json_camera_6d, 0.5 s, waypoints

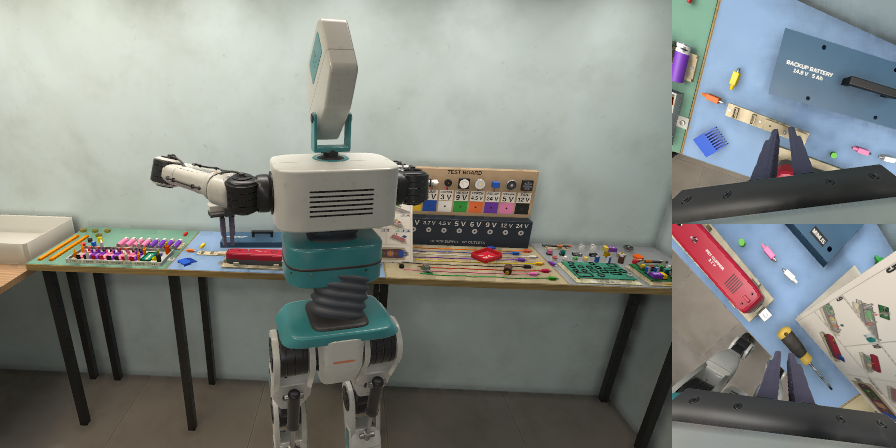R -63 74 1528, -2 93 36, 78 -21 59, 12. L -419 72 1646, -3 93 36, 89 -15 44, 18. Base. Camera 712, 2 -93 -35
{"right": {"position": [-0.063, 0.074, 1.528], "rotation": [-0.628, -0.291, 0.722, 0.778, -0.208, 0.593], "gripper": 0.012}, "left": {"position": [-0.419, 0.072, 1.646], "rotation": [-0.465, -0.330, 0.822, 0.885, -0.146, 0.442], "gripper": 0.018}, "base": [0.000, 0.000, 0.000]}

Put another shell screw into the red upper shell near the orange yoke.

{"right": {"position": [-0.064, 0.074, 1.529], "rotation": [-0.628, -0.291, 0.722, 0.778, -0.208, 0.593], "gripper": 0.013}, "left": {"position": [-0.419, 0.095, 1.655], "rotation": [-0.472, -0.320, 0.821, 0.881, -0.150, 0.448], "gripper": 0.018}, "base": [0.000, 0.000, 0.000]}
